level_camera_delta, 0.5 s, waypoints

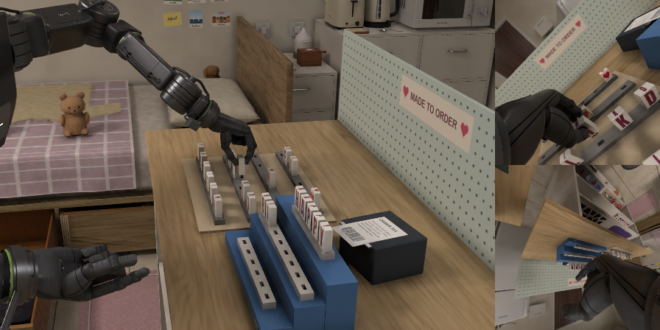R -131 401 651, 96 -25 13, 9 71 70, 29, tips 12 11 104, 12 68 105, 5 37 62, -9 34 56, -18 33 50. L -10 536 1327, 19 98 3, -97 19 -17, 10, tips 13 -27 104, 20 -49 105, 5 -49 105, -8 -34 48, -18 -34 43. Base. Camera 627, 0 38 92, 100 -1 0

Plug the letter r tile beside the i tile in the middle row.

R501501499501500500501t500500500i500500500m500500499r500500500l500500500 L508459400500499500490t501488496i499506498m500505498r500500500l500500500 B500500500
